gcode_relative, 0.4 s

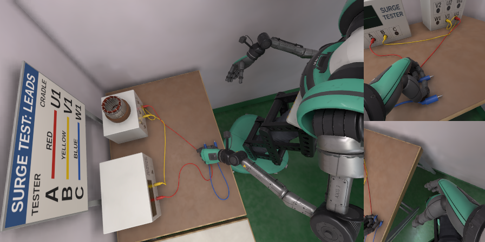R 340 -25 943, -15 85 -51, 64 -31 -71, 96, tips 15 -12 123, 21 106 124, 4 106 125, -13 107 122, -28 104 102. L 300 348 846, 33 -34 -88, -72 -70 0, 0, tips 17 -35 106, 19 -56 108, 6 -43 70, -10 -40 62, -21 -39 56. Base. Camera 239 531 1751, 25 -26 -93, -85 -53 -9

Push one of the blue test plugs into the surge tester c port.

T2 G91 G1 X0.0 Y0.0 Z5.3 A0.0 B0.0 C0.0 S0.0
T2 M100 (thumb) 0.1 2.8 1.9
T2 M100 (index) -1.0 -2.0 2.0
T2 M100 (middle) 0.1 -0.1 -2.7
T2 M100 (ring) 0.2 -0.8 -3.1
T2 M100 (little) -0.5 -0.1 -2.8
